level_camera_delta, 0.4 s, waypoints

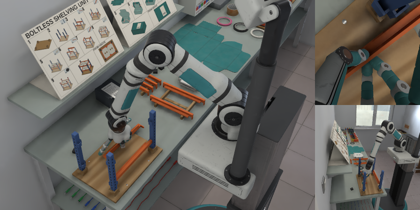R -157 1362 1157, 0 95 30, 81 17 -57, 4, tips 0 -10 146, 107 -35 135, 6 8 147, -6 8 146, -106 -34 135. Base. Camera 1417, 1 70 72, 100 -1 0

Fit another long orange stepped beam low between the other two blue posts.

R500497499500500500496t500515491i493502504m489486489r510489492l504501503 B500500500
